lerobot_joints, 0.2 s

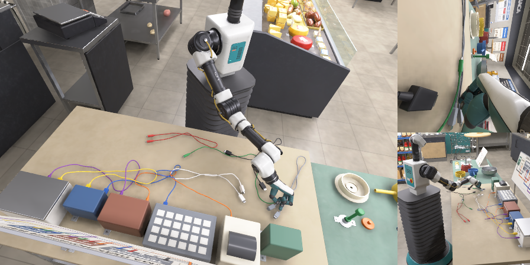R joints 47 -7 48 14 -39 -82, 743 -140 14, 63 -33 -71, 47 89 0, 0, tips 21 44 80, 18 45 124, 6 44 74, -10 40 66, -22 38 60. Torso joints 328. Base. Camera 865 -683 910, -55 36 -75, 47 88 7
{"j1.pos": 46.9, "j2.pos": -7.0, "j3.pos": 47.8, "j4.pos": 14.0, "j5.pos": -38.8, "j6.pos": -82.3, "grip.pos": 0, "thumb_x.pos": 21.3, "thumb_y.pos": 43.8, "thumb_z.pos": 80.4, "index_x.pos": 17.9, "index_y.pos": 45.0, "index_z.pos": 123.6, "middle_x.pos": 6.2, "middle_y.pos": 43.8, "middle_z.pos": 74.5, "ring_x.pos": -9.7, "ring_y.pos": 40.3, "ring_z.pos": 66.3, "little_x.pos": -22.4, "little_y.pos": 38.5, "little_z.pos": 60.0, "t1.pos": 327.8, "forward.pos": 0.0, "left.pos": 0.0, "turn_left.pos": 0.0}

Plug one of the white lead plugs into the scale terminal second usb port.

{"j1.pos": 52.5, "j2.pos": -7.1, "j3.pos": 37.4, "j4.pos": 15.5, "j5.pos": -34.2, "j6.pos": -83.5, "grip.pos": 0, "thumb_x.pos": 21.3, "thumb_y.pos": 43.9, "thumb_z.pos": 80.5, "index_x.pos": 16.8, "index_y.pos": 49.3, "index_z.pos": 124.7, "middle_x.pos": 6.2, "middle_y.pos": 43.8, "middle_z.pos": 74.4, "ring_x.pos": -9.7, "ring_y.pos": 39.6, "ring_z.pos": 66.4, "little_x.pos": -22.4, "little_y.pos": 38.5, "little_z.pos": 60.0, "t1.pos": 327.7, "forward.pos": 0.1, "left.pos": -0.1, "turn_left.pos": 0.0}
